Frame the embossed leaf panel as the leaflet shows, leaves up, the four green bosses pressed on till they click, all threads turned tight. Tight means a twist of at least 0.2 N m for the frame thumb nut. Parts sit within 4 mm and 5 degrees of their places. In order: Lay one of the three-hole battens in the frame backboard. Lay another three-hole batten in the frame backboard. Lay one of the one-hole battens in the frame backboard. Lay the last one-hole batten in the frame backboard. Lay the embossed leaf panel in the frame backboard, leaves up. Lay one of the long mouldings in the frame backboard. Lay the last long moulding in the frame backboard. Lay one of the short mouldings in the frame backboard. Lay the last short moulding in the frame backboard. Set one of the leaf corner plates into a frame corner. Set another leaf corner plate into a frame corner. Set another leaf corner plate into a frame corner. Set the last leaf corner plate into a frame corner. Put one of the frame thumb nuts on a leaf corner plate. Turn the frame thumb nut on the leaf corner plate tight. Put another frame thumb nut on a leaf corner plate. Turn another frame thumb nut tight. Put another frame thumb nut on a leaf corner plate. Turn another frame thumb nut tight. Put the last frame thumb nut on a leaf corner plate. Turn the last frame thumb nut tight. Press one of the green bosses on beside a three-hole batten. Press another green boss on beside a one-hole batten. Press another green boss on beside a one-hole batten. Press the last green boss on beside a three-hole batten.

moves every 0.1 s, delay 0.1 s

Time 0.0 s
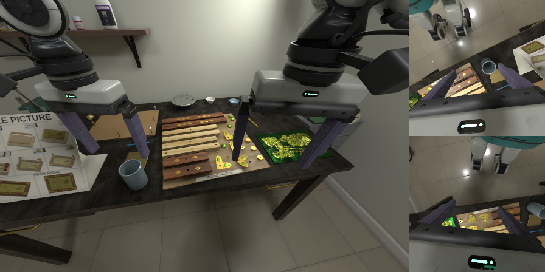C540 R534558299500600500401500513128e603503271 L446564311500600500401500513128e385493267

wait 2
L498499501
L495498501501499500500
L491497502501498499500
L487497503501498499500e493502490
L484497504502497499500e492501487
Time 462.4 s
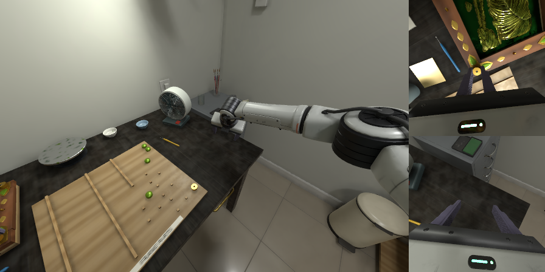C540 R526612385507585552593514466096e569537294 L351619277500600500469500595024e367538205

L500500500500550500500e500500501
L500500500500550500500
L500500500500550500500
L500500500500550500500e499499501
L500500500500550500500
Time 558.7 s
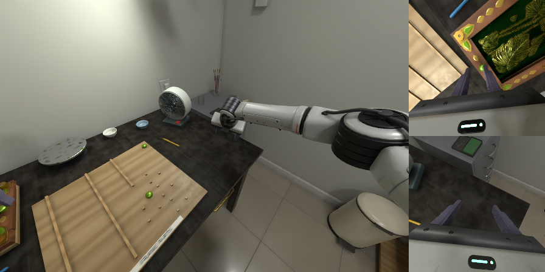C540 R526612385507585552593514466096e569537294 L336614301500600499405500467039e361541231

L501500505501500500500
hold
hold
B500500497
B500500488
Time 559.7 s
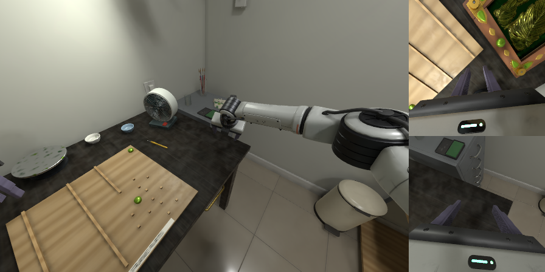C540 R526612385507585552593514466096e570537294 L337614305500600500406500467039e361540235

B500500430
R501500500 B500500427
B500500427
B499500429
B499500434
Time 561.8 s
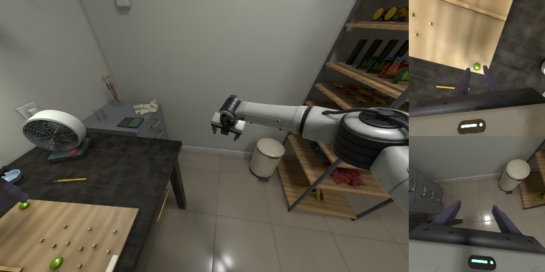C540 R526612385507585552593514466096e569537294 L336623305500600500406500467039e361540236

L500515500
L500508500
hold
L500500500
L500500500500499500461
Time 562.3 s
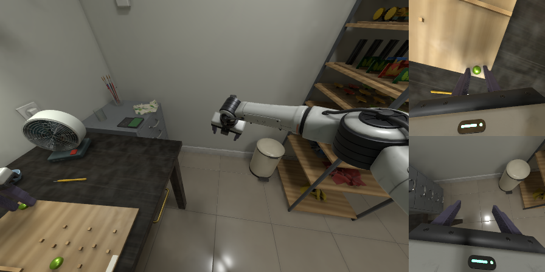C540 R526612385507585552593514466096e569537294 L336628305500600500406500467039e361540237

hold
L500500500500500500500
hold
hold
hold
L500494500
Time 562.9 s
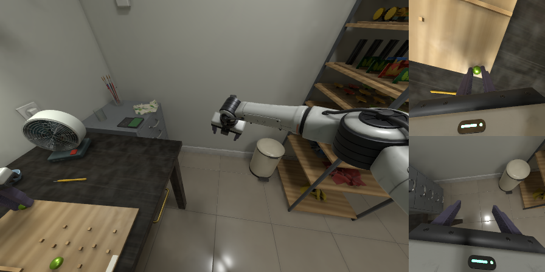C540 R526612385507585552593514466096e569537294 L336628305500600500406500467025e361540237

L500487500
L500479500
L497474499
L487473495500501500500
L476477491
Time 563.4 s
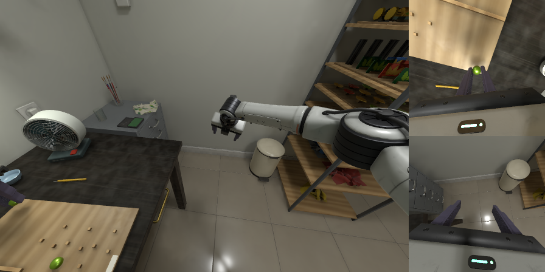C540 R526612385507585552593514466096e569537294 L335618304500600500406500467025e361540235

L473487490
L476497492
L486501496
L495501498500501501500
hold
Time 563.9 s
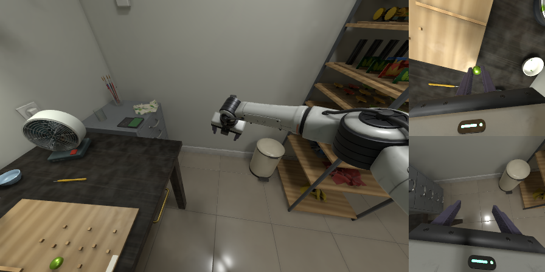C540 R526612385507585552593514466096e569537294 L324613300500600500405500468025e361539235

hold
B499500500
B493500499
B482500497
B469500494
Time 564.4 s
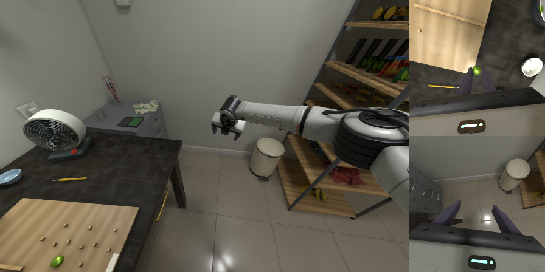C540 R526612384507585552593514466096e569537295 L324614300500600500405500468025e361539235

B457500492
B448501491
B442501490
B440501489
B440500488
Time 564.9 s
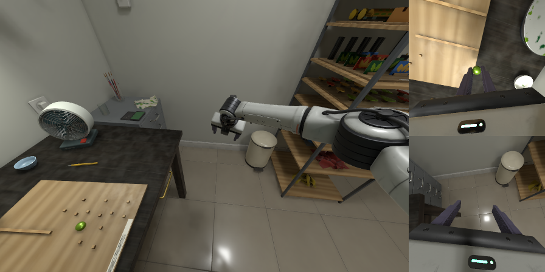C540 R526612385507585552593514466096e569537294 L324614300500600500405500468025e361539235

L500500501 B443500489
B448500490
B457501492
B468501494
B480500496
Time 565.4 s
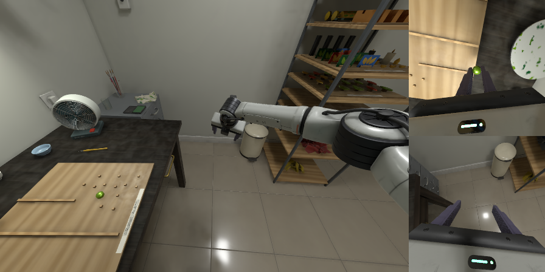C540 R526612385507585552593514466096e570537295 L324613300500600501405500468025e361539235

hold
L501500501499500500500
hold
hold
hold
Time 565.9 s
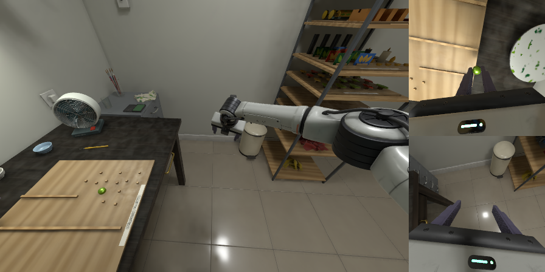C540 R526612385507585552593514466096e569537294 L324614300500600500405500468025e361539235

hold
hold
hold
B500500501
B497500509
B491500524
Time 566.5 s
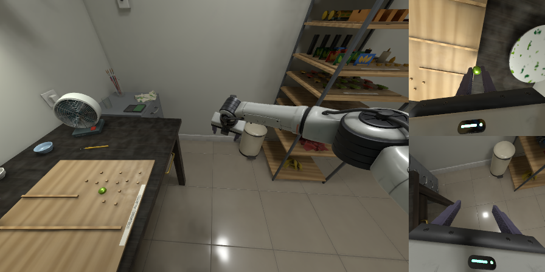C540 R526612385507585552593514466096e570537294 L324613300500600500405500468025e361539236

R499499499 L499500498 B484499540
R498498499 L498500497 B478499553
R498499500 L499500498 B475499562
B474499566
B475498565
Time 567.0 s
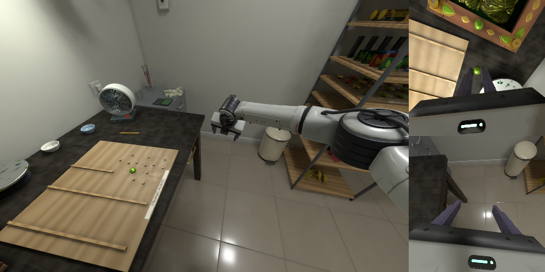C540 R525612385507585552593514466096e571537294 L323614300500600500405500468025e362539240

B477498559
B481499549
B487500535
R501501500 L501500501 B493500518
R502501500 L502500502
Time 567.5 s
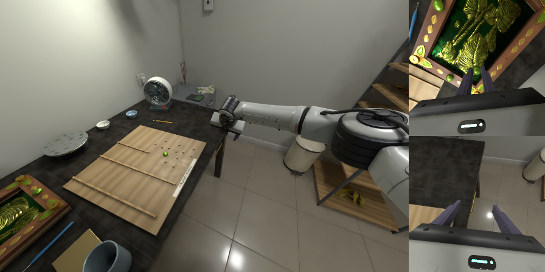C540 R526612385507585552593513465096e569537295 L324614300500600500405500468025e362539235

R503501501 L501499502
L500500501
hold
hold
L500500500
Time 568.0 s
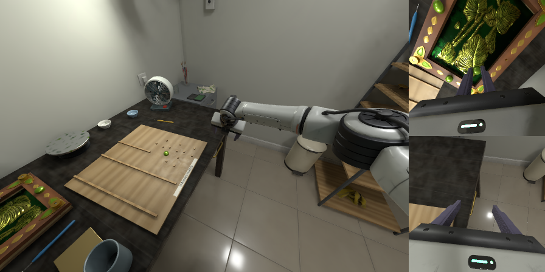C540 R526612385507585552593514466096e569537294 L324614300500600500405500468025e361539235

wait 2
L495500497
L489500494
L482499491500499500500
L477499489
L476500488
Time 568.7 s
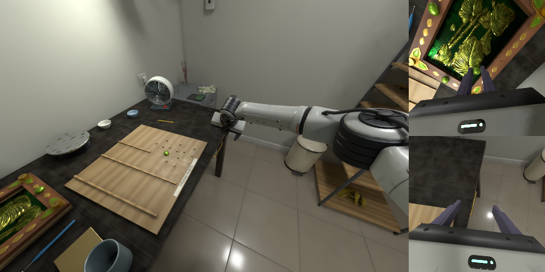C540 R526612385507585552593514466096e569537294 L318613297500600500405500467025e361539237

L478500489
L486499493
hold
hold
hold
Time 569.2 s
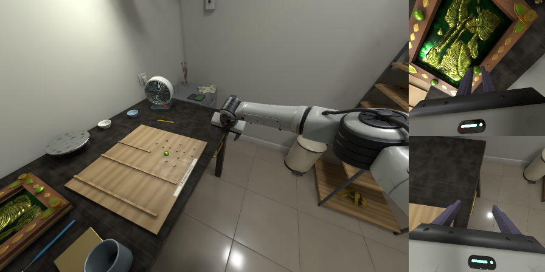C540 R526612385507585552593514466096e569537294 L310613293500600500405500467025e362539239

hold
L489500496
L478501492
L478506493
L483510495
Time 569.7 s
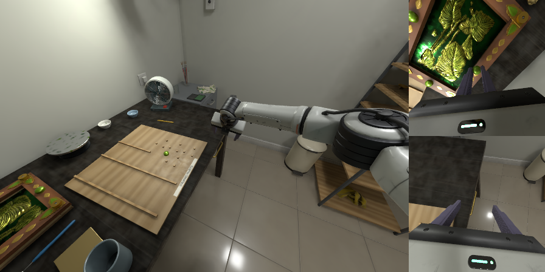C540 R526612385507585552593514466096e569537294 L304614291500600500406500467025e362539242

L490509497
L496508499
L499507500
L500506500
L500505500
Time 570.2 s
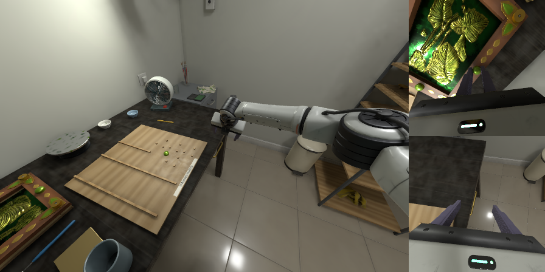C540 R526612385507585552593514466096e569537294 L301618290500600500405500467025e363539249

L500504501
L500502500
hold
hold
L500504500
